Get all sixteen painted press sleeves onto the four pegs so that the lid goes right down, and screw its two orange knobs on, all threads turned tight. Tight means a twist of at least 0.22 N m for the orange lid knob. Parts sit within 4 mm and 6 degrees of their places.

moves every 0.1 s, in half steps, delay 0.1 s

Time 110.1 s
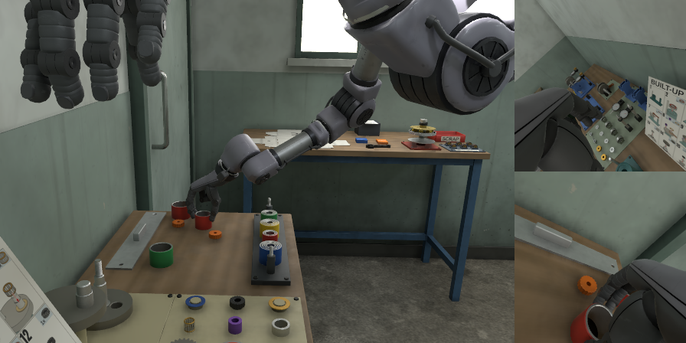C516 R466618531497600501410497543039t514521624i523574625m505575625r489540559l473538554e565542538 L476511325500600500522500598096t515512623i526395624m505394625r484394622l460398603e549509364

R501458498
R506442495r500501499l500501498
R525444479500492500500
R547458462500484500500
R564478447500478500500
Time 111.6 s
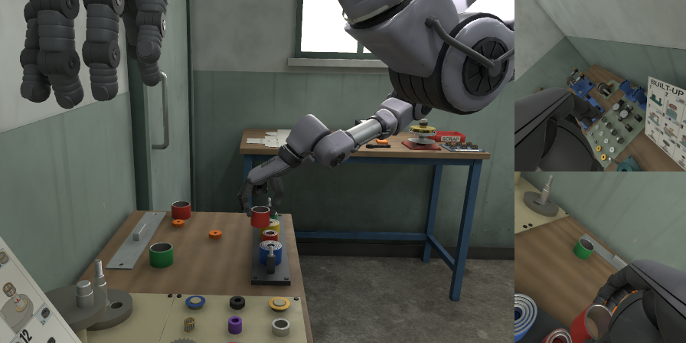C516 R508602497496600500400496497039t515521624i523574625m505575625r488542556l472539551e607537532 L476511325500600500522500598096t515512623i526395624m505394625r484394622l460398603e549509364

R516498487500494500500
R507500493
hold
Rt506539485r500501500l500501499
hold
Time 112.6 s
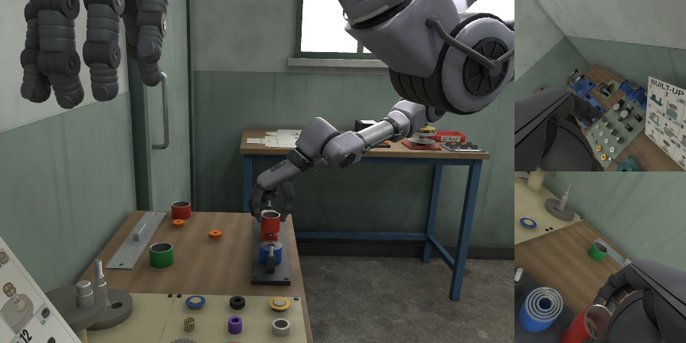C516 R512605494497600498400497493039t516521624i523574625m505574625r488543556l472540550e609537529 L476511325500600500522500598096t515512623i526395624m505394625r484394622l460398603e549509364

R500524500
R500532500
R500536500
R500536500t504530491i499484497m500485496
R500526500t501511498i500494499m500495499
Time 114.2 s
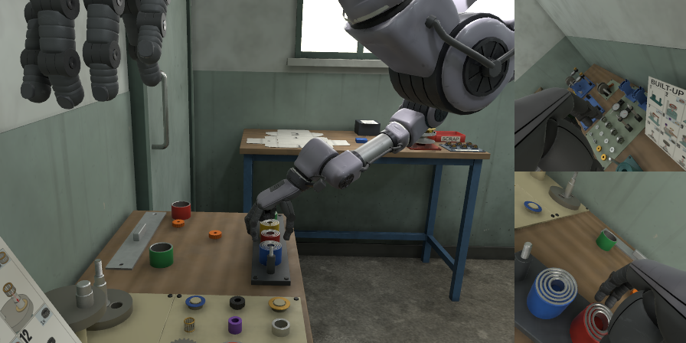C516 R511615494497600498400497493061t515509624i524585625m505585625r489541564l473538558e608540525 L476511325500600500522500598096t515512623i526395624m505394625r484394622l460398603e549509364

R500476500t500499500i500501500m500501500
R494456498t500497500i500503500m500503500
R483442496499502502500
R452456488500510500500
R424482483502518501500
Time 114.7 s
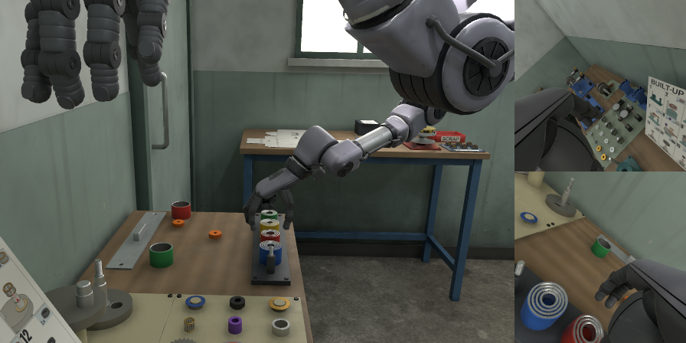C516 R509605494497600498400497494065t515507624i524587625m505587625r489540566l473537559e606540527 L476511325500600500522500598096t515512623i526395624m505394625r484394622l460398603e549509364

R404500473502524501500
R399510473501526498500
R396512473501524498500
R400512476502524501500
R398512474502524501500
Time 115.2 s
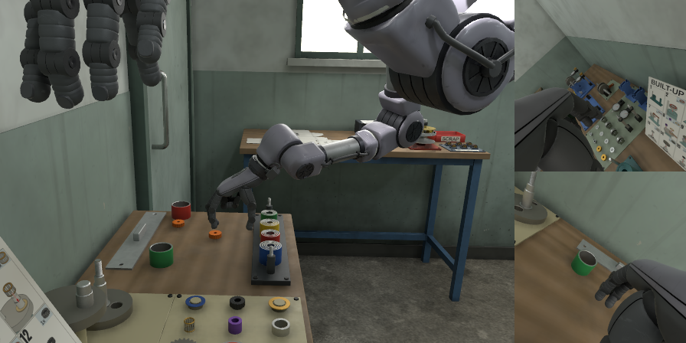C516 R480607487497600500402497519066t515506624i524587625m505587625r489540566l473537559e582554511 L476511325500600500522500598096t515512623i526395624m505394625r484394622l460398603e549509364

R396512473502524501500
R401512474502524501500
R409512477502522501500
R423510480502518501500
R442506486500514500500
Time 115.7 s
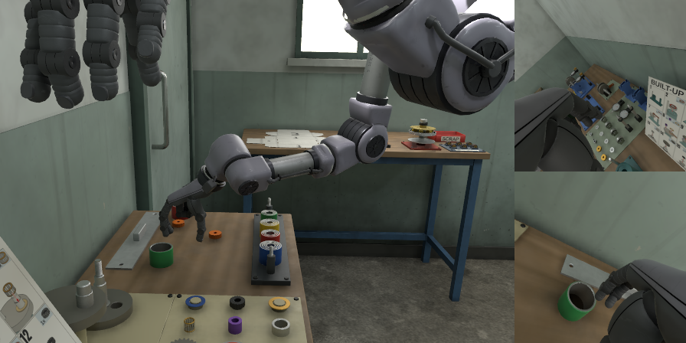C516 R454610480497600501408497538066t515506624i524587625m505587625r489540566l473537559e557556495 L476511325500600500522500598096t515512623i526395624m505394625r484394622l460398603e549509364

R460506491500510500500
R475502494502506501500
hold
R498500499
hold
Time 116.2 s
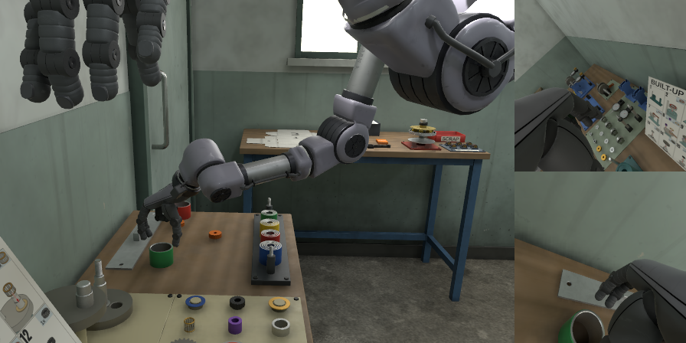C516 R448611479497600502410497543066t515506624i524587625m505587625r489540566l473537559e550555491 L476511325500600500522500598096t515512623i526395624m505394625r484394622l460398603e549509364

hold
R500514500t500502500
R500528500497502500500t500507500i500497500m500497500
R501532498t500503500i500499500m500499500
R500528500500500500500t500505500i500498500m500498500
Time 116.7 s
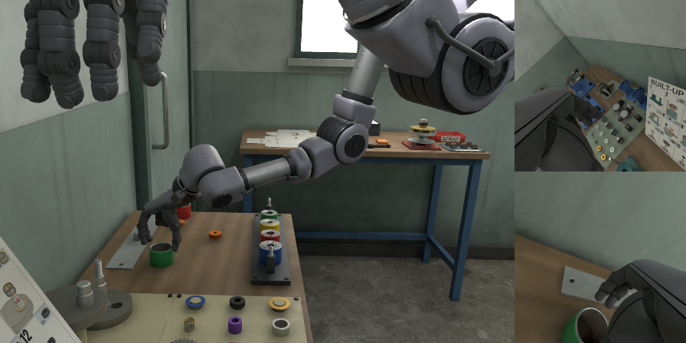C516 R448616478497600501410497544060t515511624i524585625m505585625r489540566l473537559e549555490 L476511325500600500522500598096t515512623i526395624m505394625r484394622l460398603e549509364

R500518500t501517499i499491500m500491499r500500498l500501499
R502510501t500503500i500497500m500497500r500499500l500500501
Rt500498500i500496500m500496500r500500501l500500501
Rt500509499i500495500m500495500r500500501
R500502500t502526494i499487498m500487497r500500498l500500498
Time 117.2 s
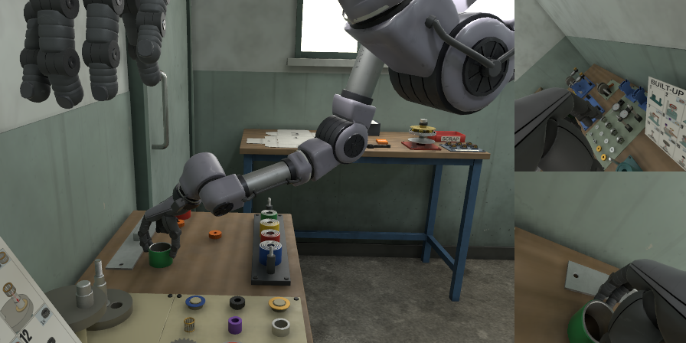C516 R448618479497600501410497544050t515515624i523580626m505580625r489540566l473537560e549555490 L476511325500600500522500598096t515512623i526395624m505394625r484394622l460398603e549509364

Rt504540488i498481497m500482495r500500497
Rt504539487i498480496m500481494r500500497l500500497
Rt504540486i498478495m500479494r500500497
Rr500500497l500500498
Rr500500497l500500498
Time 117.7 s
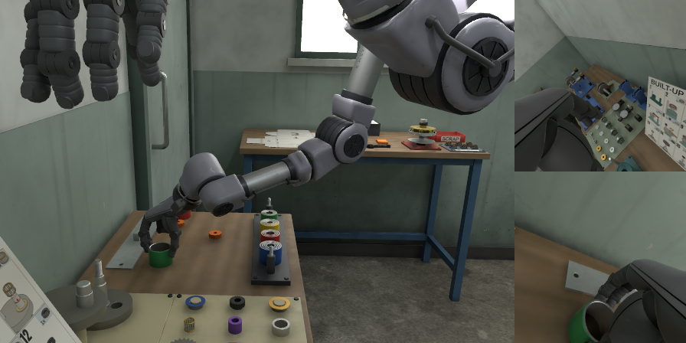C516 R448618479497600501410497544046t514519624i523579625m505580625r489540561l473537556e549555489 L476511325500600500522500598096t515512623i526395624m505394625r484394622l460398603e549509364

Rr500500497l500500498
hold
R501498498r500501498l500501498
R501490498
R502478501
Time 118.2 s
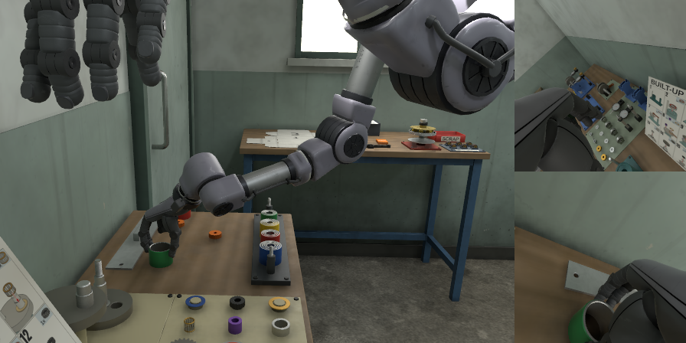C516 R448618478497600501410497544046t514518624i523579625m505580625r488541558l473538553e549555490 L476511325500600500522500598096t515512623i526395624m505394625r484394622l460398603e549509364

R510458510t505540486r500501498l500501498
R524446522
R548458539500502500500
R570478557500504500500
R583488566
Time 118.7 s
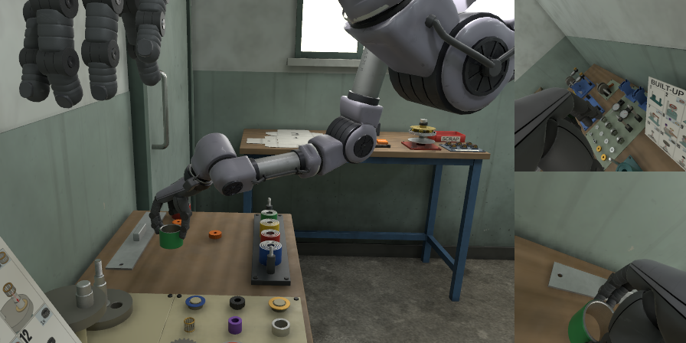C516 R458608486497600501411497545046t514518624i523579625m505580625r488542556l472539551e560556500 L476511325500600500522500598096t515512623i526395624m505394625r484394622l460398603e549509364

R585490567500502500500
R583490563500504500500
R581490565
R580490564501502498500
R581490565501504498500
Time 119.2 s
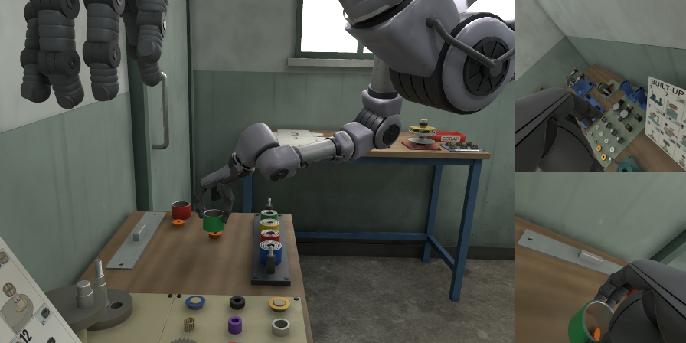C516 R481605504497600501412496547046t514518624i523579625m505580625r488542556l472539551e580550523 L476511325500600500522500598096t515512623i526395624m505394625r484394622l460398603e549509364

R581490565500504500500
R581490565500504500500
R578490563
R574490558500502500500
R563492549500502500500t506540486r500501500l500501500
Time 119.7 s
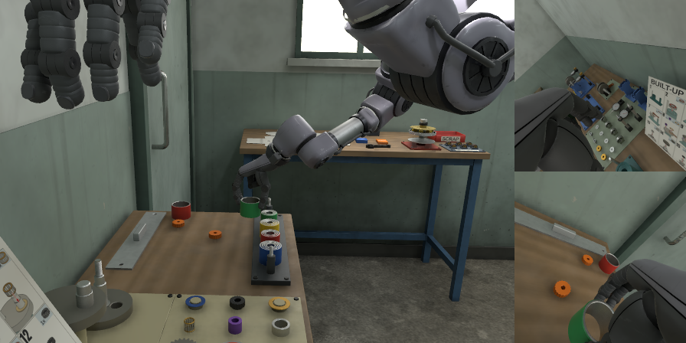C516 R503603521496600502414496550046t514518624i523579625m505580625r488542556l472539551e594530547 L476511325500600500522500598096t515512623i526395624m505394625r484394622l460398603e549509364

R548494539
R533496526501502498500
R520498517
R510498507
hold
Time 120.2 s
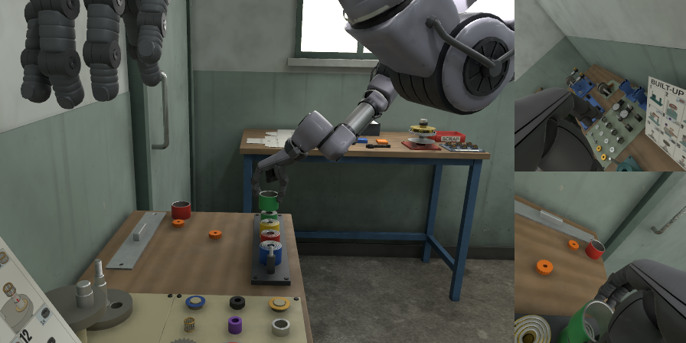C516 R512602528497600502414497551046t515518624i523579625m505579625r488543556l472540551e597520555 L476511325500600500522500598096t515512623i526395624m505394625r484394622l460398603e549509364

hold
hold
R500512500498500499500
R500522500
R501522498
R500520500
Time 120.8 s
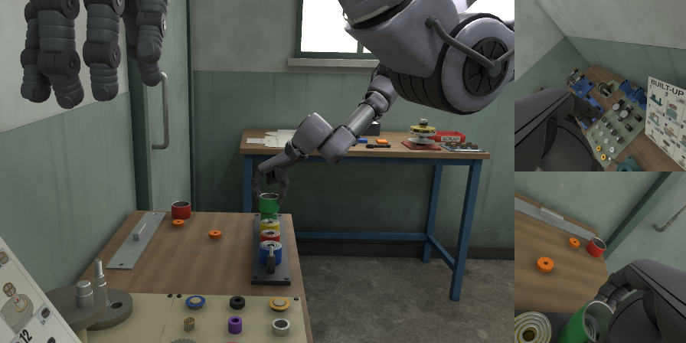C516 R512605528498600501414498551046t515518624i523579625m505579625r488543556l472540551e598522553 L476511325500600500522500598096t515512623i526395624m505394625r484394622l460398603e549509364

R500524500
R498530499
R498536499
R500536500t503531491i499484497m500484496
R500526500t501511498i500494499m500495499
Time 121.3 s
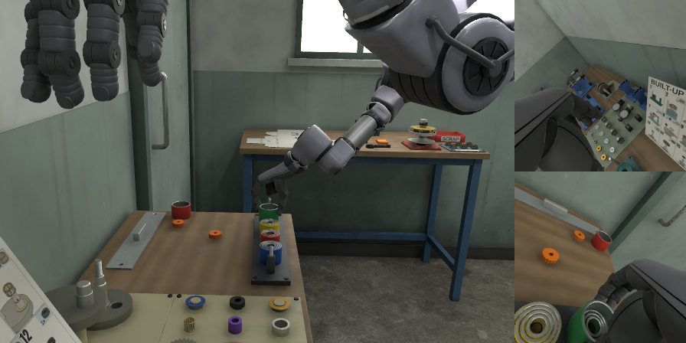C516 R512614528498600501414497551046t515518624i523579625m505579625r488543556l472540551e600529546 L476511325500600500522500598096t515512623i526395624m505394625r484394622l460398603e549509364

R500512500t500499500i500501500m500501500
hold
R502502501i500501500
Rt501500500i500501500m500501500
Rt500498500i500503500m500503500
Rt500493500i501507500m500507500r500499503l500499502
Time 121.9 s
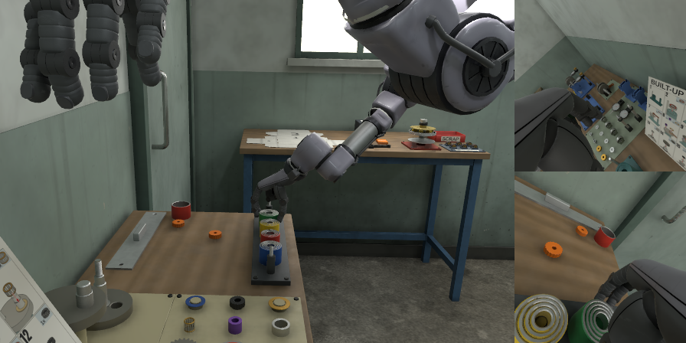C516 R512616528498600501414497551052t515515624i524582625m505582625r488543556l472540551e600530545 L476511325500600500522500598096t515512623i526395624m505394625r484394622l460398603e549509364

Rt500489500i501509500m500509500r500499505l500498505
Rt500492500i501506500r500499505l501498506
Ri500502500m500502500r500499506l500499505
R500494500t499500500i500499500m500499500r500499505l500500503
R500482500t500501500i500498500m500498500r500499504l500500502
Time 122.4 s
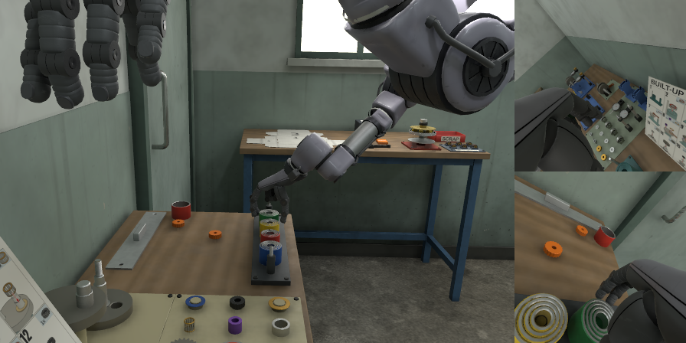C516 R512616528498600501414497551070t515505624i524590625m505590625r489541563l473538558e600529546 L476511325500600500522500598096t515512623i526395624m505394625r484394622l460398603e549509364

R497462500t500499500
R493438503t500499500
R473436510
R441456522500498500500
R413482529500496500500
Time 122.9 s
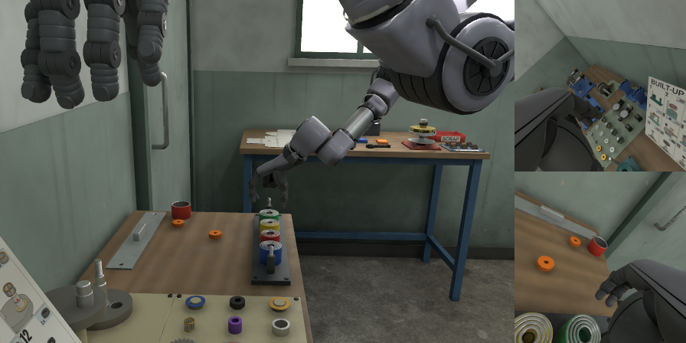C516 R508603529497600501414497551068t515505624i524588625m505589625r489540566l473538559e590519558 L476511325500600500522500598096t515512623i526395624m505394625r484394622l460398603e549509364

R398502533500496500500
R397514535500496500500
R397518535502496501500
R396520536502496501500
R398518533
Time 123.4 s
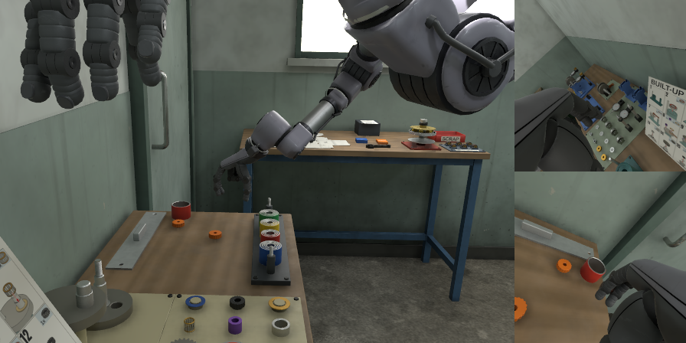C516 R478606540498600501412498547068t515505624i524588625m505589625r489540566l473538559e569523558 L476511325500600500522500598096t515512623i526395624m505394625r484394622l460398603e549509364

R397518535500496503500
R400518534500496503500
R412518531502496501500
R428516522
R447512516502498501500
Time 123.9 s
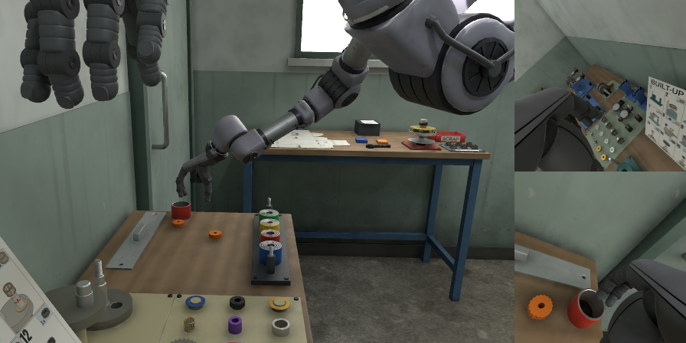C516 R454610548497600501411497545068t515505624i524588625m505589625r489540566l473538559e553534546 L476511325500600500522500598096t515512623i526395624m505394625r484394622l460398603e549509364

R469508510
R484506506
hold
R498502499
R500500500
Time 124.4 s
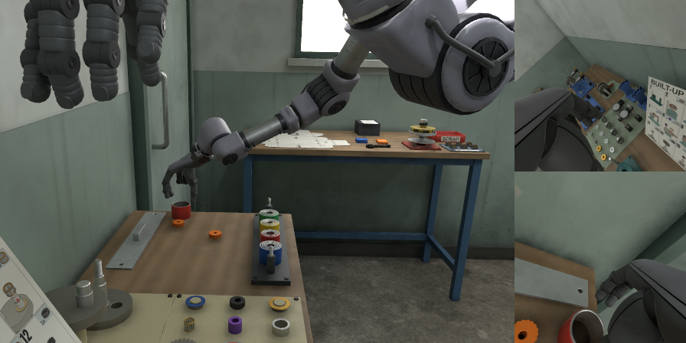C516 R448611550497600501410497544068t515505624i524588625m505589625r489540566l473538559e549536542 L476511325500600500522500598096t515512623i526395624m505394625r484394622l460398603e549509364

hold
R500506500t500503500i500497500m500497500
R500520500t500507500i500496500
R501530498t500501500i500498500m500499500
R501532498500498500500t500503500i500498500m500498500
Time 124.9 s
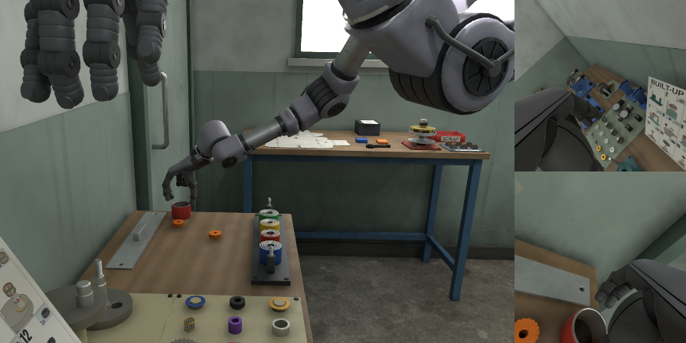C516 R448615550497600501410497544061t515509624i524585625m505586625r489540566l473538559e548538539 L476511325500600500522500598096t515512623i526395624m505394625r484394622l460398603e549509364

R500524500t501513499i499492500m500492499r500500499l500500499
R500514500t500503500i500497500m500497500r500500501l500500501
R500506500t500503500i500495500m500496500r500500501l500500501
Rt500508499i500495500m500496500r500499500l500500501
Rt502525495i499488499m500489498r500500497l500500497
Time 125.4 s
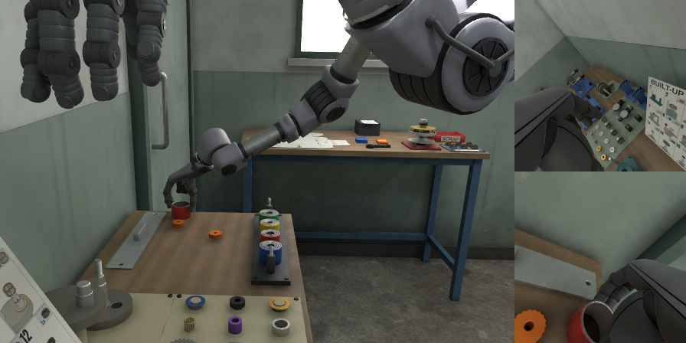C516 R448618550497600501410497543051t515514624i523580625m505581625r489540566l473538560e547539537 L476511325500600500522500598096t515512623i526395624m505394625r484394622l460398603e549509364

Rt503539489i499481497m500483496
Rt504540487i498480496m500481495r500500497
Rt504541486i498478495m500479494r500500497l500500498
Rl500500498
Rr500500497l500500498
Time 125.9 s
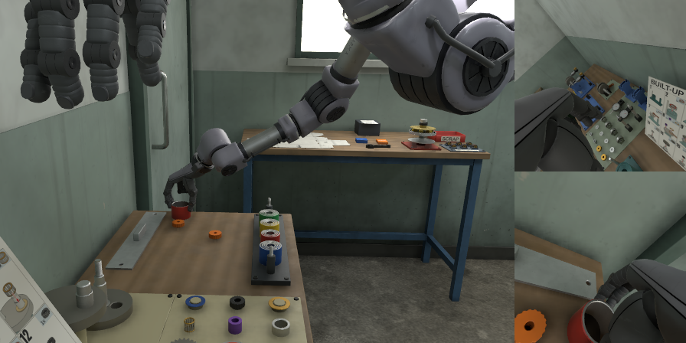C516 R448618550497600501410497543048t514517624i523580625m505580625r489540561l473538556e547539537 L476511325500600500522500598096t515512623i526395624m505394625r484394622l460398603e549509364

Rr500501497l500500498
hold
Rt506540486r500501497l500501498
R500494500
R500484500
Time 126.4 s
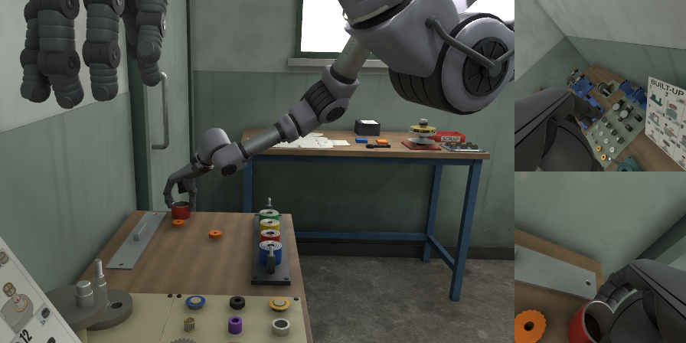C516 R448618550497600501410497543048t515517624i523579625m505580625r488541557l473539553e547539537 L476511325500600500522500598096t515512623i526395624m505394625r484394622l460398603e549509364

R503466495r500501499l500501498
R514448488500498500500
R536452469500492500500
R563470446500484500500
R579486431500480500500
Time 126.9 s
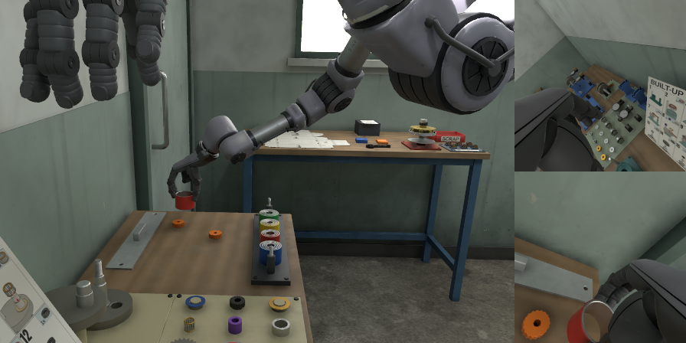C516 R456608543496600502408496538048t515517624i523579625m505580625r488542556l472539551e556533548 L476511325500600500522500598096t515512623i526395624m505394625r484394622l460398603e549509364

R584490427498480499500
R584490427498480499500
R582490429498480499500
R583490424498480499500
R581490427500480500500
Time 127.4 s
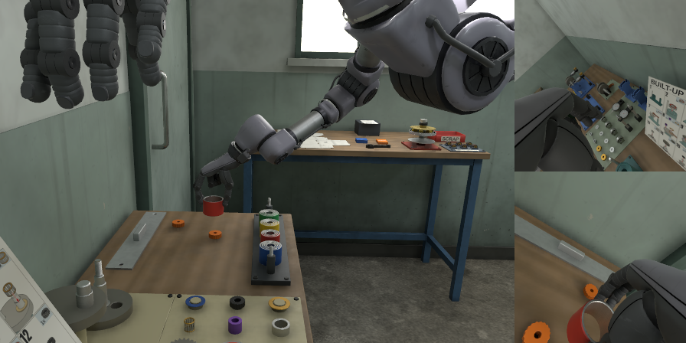C516 R478605523496600501402496520048t515517624i523579625m505580625r488542556l472539551e574530552 L476511325500600500522500598096t515512623i526395624m505394625r484394622l460398603e549509364

R582490429500480500500
R584492427498480499500
R580492429498480499500
R580490429498480499500
R571490438498482499500
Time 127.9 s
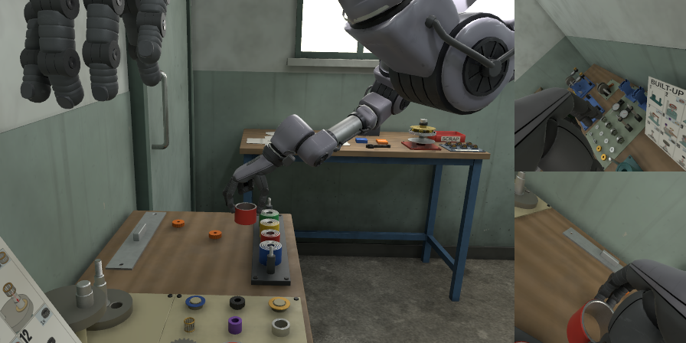C516 R501603504496600500400496502048t515517624i523579625m505580625r488542556l472539551e596535541 L476511325500600500522500598096t515512623i526395624m505394625r484394622l460398603e549509364

R559492448498484499500
R542494461500488500500
R527496475500494500500
R514498488
R505500496498498499500
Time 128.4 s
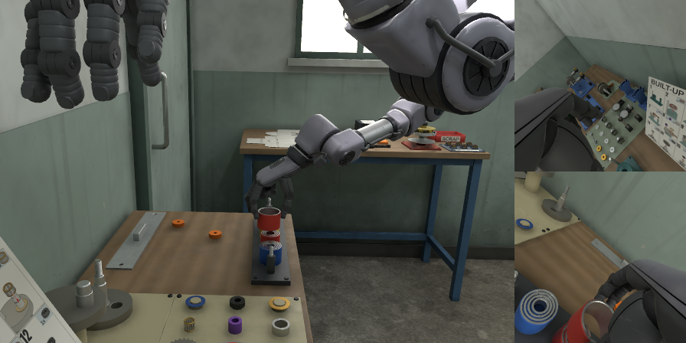C516 R511602494496600500400496493048t515517624i523579625m505580625r488542556l472539551e610537530 L476511325500600500522500598096t515512623i526395624m505394625r484394622l460398603e549509364

hold
hold
hold
R501510498
R501522498501500498500
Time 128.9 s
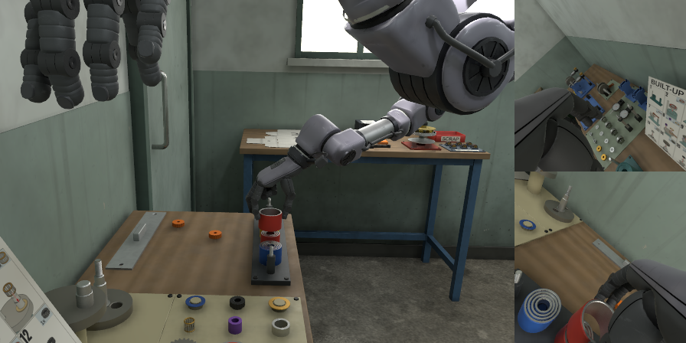C516 R511602494497600500400497492048t515517624i523579625m505580625r488542556l472539551e610537529 L476511325500600500522500598096t515512623i526395624m505394625r484394622l460398603e549509364

R501522498
R500518500
R502524501
R500530500
R500536500
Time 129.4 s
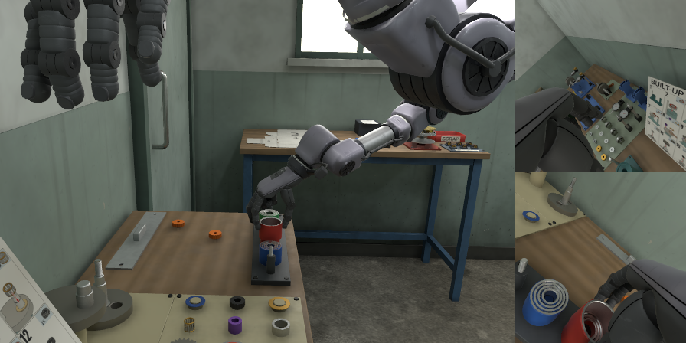C516 R512610494497600500400497492048t515517624i523579625m505580625r488542556l472539551e609539526 L476511325500600500522500598096t515512623i526395624m505394625r484394622l460398603e549509364

R500536500t504532491i499483497m500484496l500501500
R500524500t501511498i500494499m500494499
R500512500t500499500i500501500m500501500l500499500
Rl500499500
Ri500501500m500501500
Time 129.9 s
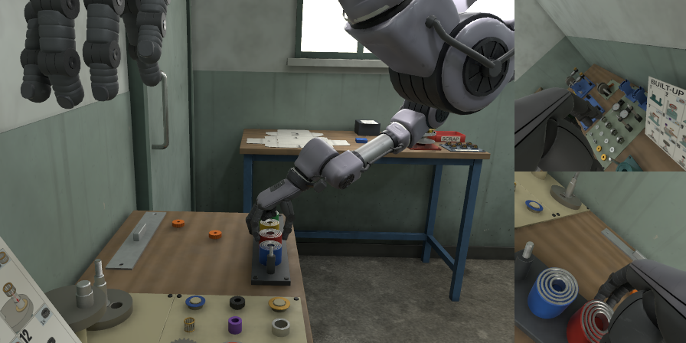C516 R512615494497600500400497492052t515514624i524581625m505582625r488542556l472539551e608540524 L476511325500600500522500598096t515512623i526395624m505394625r484394622l460398603e549509364

Rt500501500i500501500m500501500
Rt500498500i500503500m500503500
Rt500493500i501507500m500507500r500499503l500499502
Rt500489500i501509500m500509500r500499505l500499504
Rt500492500r500499505l500500506
Rt500497500i500502500m500503500r500499506l500499505
Ri500499500m500499500r500499505l500499504
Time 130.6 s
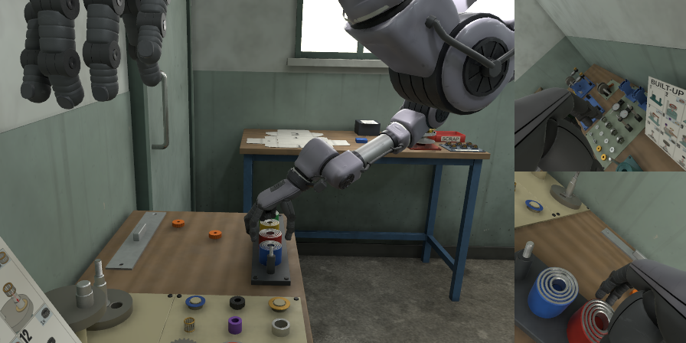C516 R512615494497600500400497492072t515504624i525591625m505591625r489541561l473538556e608540524 L476511325500600500522500598096t515512623i526395624m505394625r484394622l460398603e549509364

R500490500i500498500
R499476502t500502500i500498500r500500502l500500502
R494456501t500506500i500495500m500496500
R485444504t500509500i499492500m500492500
R453458511500502500500t500511500i499490500m500490500
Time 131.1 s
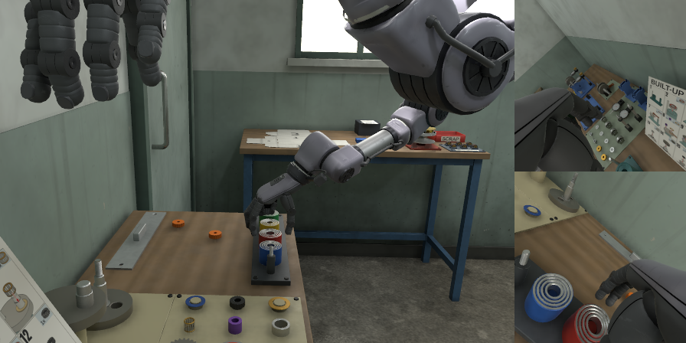C516 R511609494497600500400497492064t515508624i524586625m505588625r489540566l473538560e608538528 L476511325500600500522500598096t515512623i526395624m505394625r484394622l460398603e549509364

R418480518t500511500i499490500m500489500
R400498520500504500500t500510500i499490500m500489500
R399508522t500509500m500489500
R400514520500504500500t500502500i500495500m500495500
R401512523500504503500t500503500i500496500m500496500
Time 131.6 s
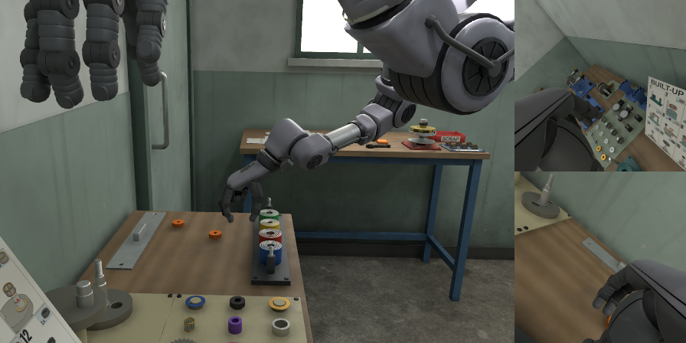C516 R488606499498600500400498495033t515523624i523572625m505571625r489540566l473538560e583543536 L476511325500600500522500598096t515512623i526395624m505394625r484394622l460398603e549509364

R402512521500504503500t501506498i500496499m500497499r500500499l500500499
R401512523502504501500t500501500i500499500m500499500r500499500l500500499
R397512520500504500500t500502500i500499500m500499500
R400512520500504500500t500508498i500496499m500496499r500500498l500500499
R402512521502504501500t500501500i500499500m500499500r500501500l500500501
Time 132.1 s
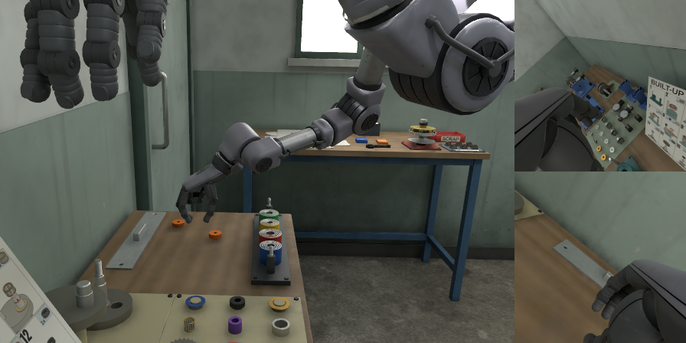C516 R460610505497600499400497499026t515527624i522568625m505568625r489539566l473538559e560546530 L476511325500600500522500598096t515512623i526395624m505394625r484394622l460398603e549509364

R402512521t500497501i500501501m500501501
R403512519500504503500
R410512520i500501500r500500501
R425512516502502501500m500501500
R443508511502502501500
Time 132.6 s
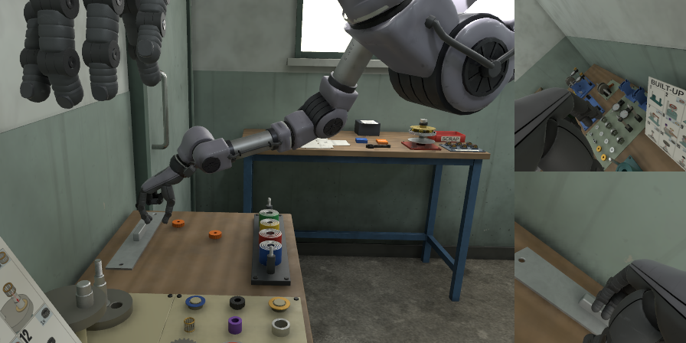C516 R435613511497600499400497502027t515526625i522568625m505568626r489540566l473538560e537545518 L476511325500600500522500598096t515512623i526395624m505394625r484394622l460398603e549509364

R464506506
R479504505
R489502502
hold
R500500500
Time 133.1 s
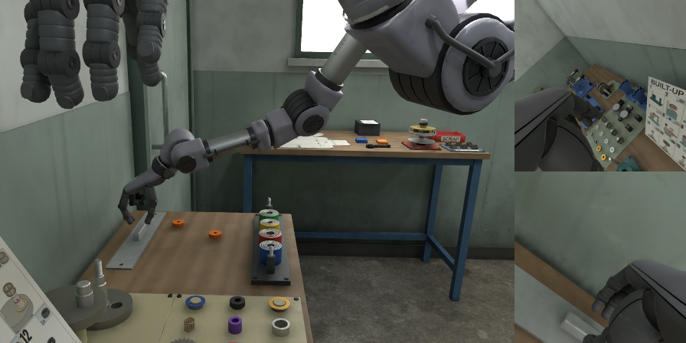C516 R427614512497600500400497502028t515526625i522568625m505568625r489540566l473538560e531544514 L476511325500600500522500598096t515512623i526395624m505394625r484394622l460398603e549509364

hold
R502502501t500503500i500499500m500498500
R502512501t500502500i500501500m500499500
R502526501t500508499i500497500m500496499r500500499l500500499
R500532500t500501500i500499500m500498500r500499500l500500499
R501528498t500502500i500496500m500496500l500499500
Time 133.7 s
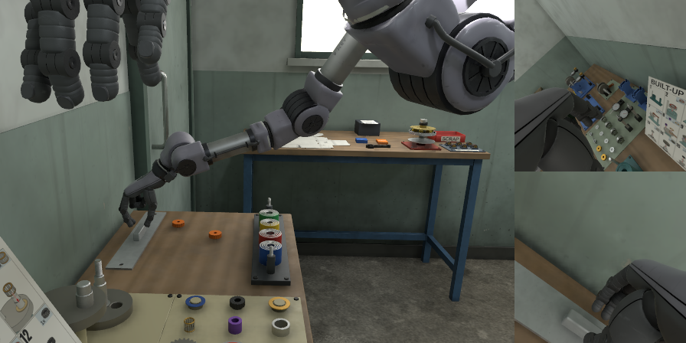C516 R427618513496600500400496502021t515530624i522567625m505566625r489540566l473538559e530544512 L476511325500600500522500598096t515512623i526395624m505394625r484394622l460398603e549509364

R501520498t500503500i500496500m500496500l500500501
R500512500i500496500m500495500
Rt500504500i500496500m500495500r500501500
Rt500499500i500496500m500501500
R502500501i500495500m500501500
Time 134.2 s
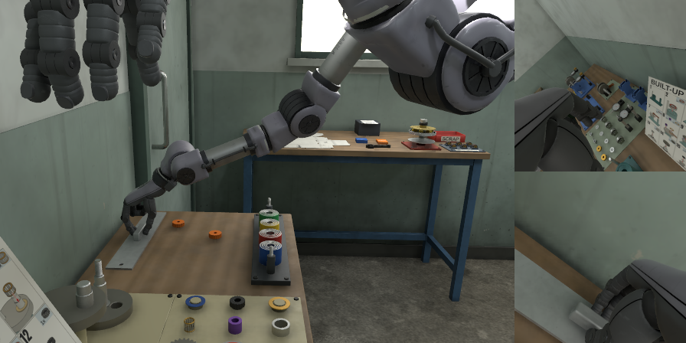C516 R427621512496600500400496502014t515532625i522562625m505561626r489540566l473538560e528544510 L476511325500600500522500598096t515512623i526395624m505394625r484394622l460398603e549509364

Rt500503499i500499500m500497499
Rt501518494i499492497m500490496r500500498l500500498
Rt503532487i499485494m500484493r500500497
Rt505539480i498481491m500481490r500500497l500500497
Rr500500497
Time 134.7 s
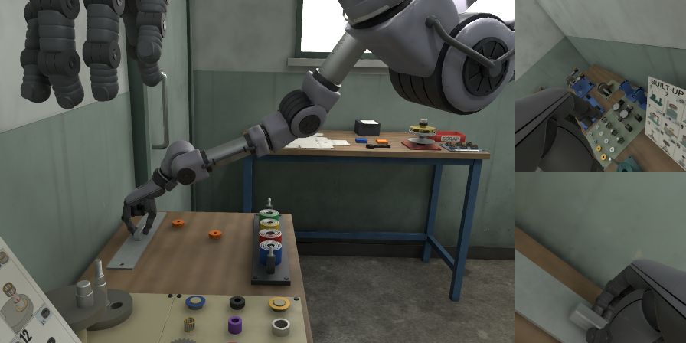C516 R427622513496600500400496502010t514535624i522560625m505560625r489540564l473538558e529544510 L476511325500600500522500598096t515512623i526395624m505394625r484394622l460398603e549509364

Ri498481492m500481490r500500497l500500498
Rr500500497l500500498
Rr500500497l500500498
hold
R500498500i498480491m500480490r500501497l500501498
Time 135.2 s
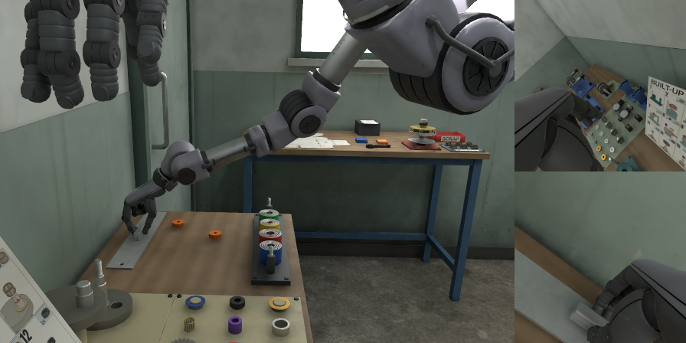C516 R427622513496600500400496502010t514535624i522560625m505560625r489541559l473538555e529544510 L476511325500600500522500598096t515512623i526395624m505394625r484394622l460398603e549509364

R500490500
R500480500
R503460500t506536481r500501499l500501498
R511444498
R542442496
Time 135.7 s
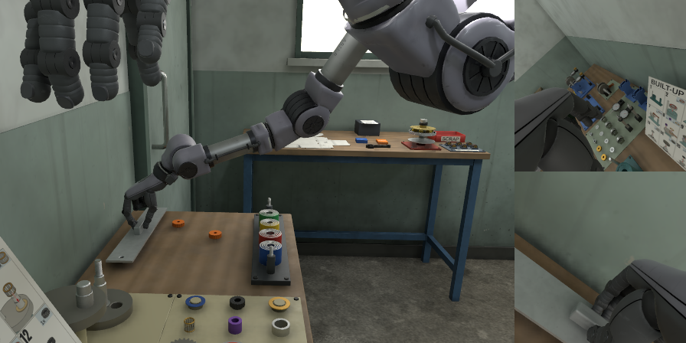C516 R429614512496600500400496502010t514535624i522560625m505560625r488542556l472539552e533544515 L476511325500600500522500598096t515512623i526395624m505394625r484394622l460398603e549509364

R573454493
R599468489m500480489r500501499l500501499
R604478488
R607480487
R609480489
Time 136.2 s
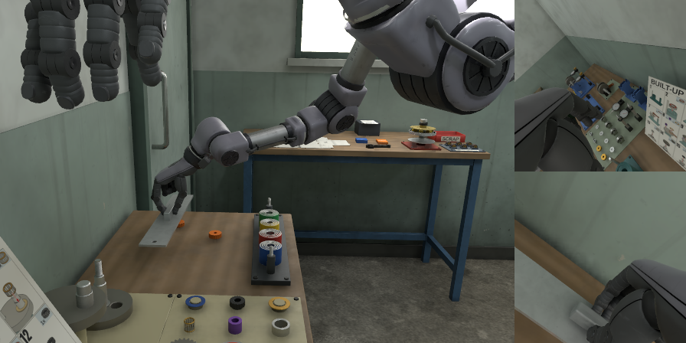C516 R454605509496600500400496503010t515535624i522560625m505560625r488543555l472540551e557544533 L476511325500600500522500598096t515512623i526395624m505394625r484394622l460398603e549509364

R606480489
R607482487498498499500
R607484487
R606486489
R609490489
